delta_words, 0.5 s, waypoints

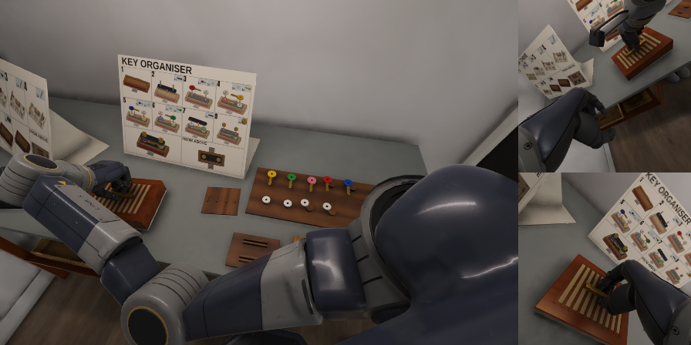R -364 499 354, 0 100 3, 12 -3 99, 5, tips 14 35 124, 23 55 126, 5 55 125, -10 43 56, -22 42 51. L -558 415 178, -5 99 -13, -9 -14 -99, 18, tips 15 -24 124, 15 -70 125, 7 -44 74, -10 -40 66, -21 -39 59. Base. Head -34 50. Camera 566, 0 76 65, 100 0 0

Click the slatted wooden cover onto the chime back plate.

R right 1 down 3 near 1 tipaway 0 close 5t501507498i500497499m500497499r500500500l501500500 L right 0 open 1t500501500i500500500m500500500r500500500l500500500 B500500500 E501500
